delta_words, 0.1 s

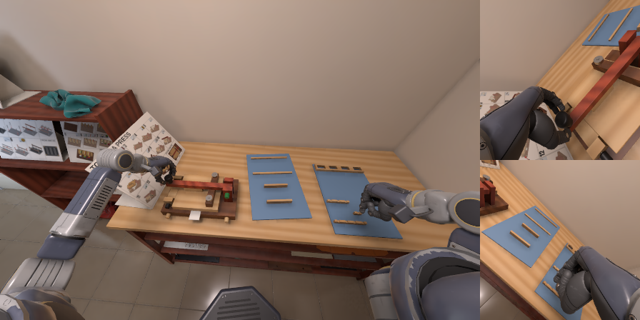R 365 440 224, 0 100 -1, -9 1 100, 0, tips 21 44 80, 17 48 124, 6 44 75, -10 40 66, -22 38 59. L -309 543 426, -1 100 -1, -35 -1 -93, 36, tips 15 -21 125, 24 -72 125, 6 -72 125, -10 -40 62, -21 -40 56. Base. Camera 702, 0 72 70, 100 0 0

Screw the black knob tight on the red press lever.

R away 1t500499500i500500500m500500499r500499500l500500500 L right 1 down 1 ccw 25 open 1t500500500i500500500m500500500r500500502l500500502 B500500500
